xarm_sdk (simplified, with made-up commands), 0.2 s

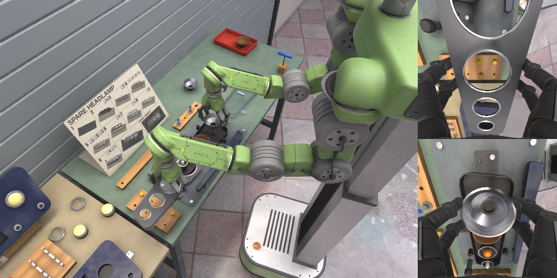R 476 -77 119, -1 -1 -100, -97 24 0, 65, tips 19 -42 146, 18 39 146, -18 40 146, -18 -40 146. L 513 298 159, 0 0 -100, -97 26 0, 91, tips 19 54 147, 18 -54 147, -18 -51 147, -18 52 146. Base. Camera 220 745 1094, 20 -58 -79, -95 -32 0
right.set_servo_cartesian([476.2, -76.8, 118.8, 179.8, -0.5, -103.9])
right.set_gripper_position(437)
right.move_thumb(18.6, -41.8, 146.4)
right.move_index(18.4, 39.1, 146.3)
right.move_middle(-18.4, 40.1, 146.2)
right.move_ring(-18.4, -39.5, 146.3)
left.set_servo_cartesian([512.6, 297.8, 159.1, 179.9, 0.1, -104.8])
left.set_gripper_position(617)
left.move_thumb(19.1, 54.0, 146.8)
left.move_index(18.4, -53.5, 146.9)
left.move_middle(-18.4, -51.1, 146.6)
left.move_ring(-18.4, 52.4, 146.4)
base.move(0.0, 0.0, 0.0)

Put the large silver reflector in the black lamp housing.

right.set_servo_cartesian([475.9, -70.7, 118.5, 179.8, -0.1, -103.5])
right.set_gripper_position(338)
right.move_thumb(18.4, -24.7, 144.3)
right.move_index(19.4, 15.1, 141.3)
right.move_middle(-17.4, 17.0, 142.2)
right.move_ring(-17.4, -15.6, 141.3)
left.set_servo_cartesian([512.5, 297.7, 159.3, 179.9, 0.1, -104.8])
left.set_gripper_position(518)
left.move_thumb(19.2, 22.0, 143.8)
left.move_index(17.4, -5.4, 138.9)
left.move_middle(-19.4, -6.1, 137.6)
left.move_ring(-19.4, 9.3, 138.4)
base.move(0.0, -0.1, 0.0)
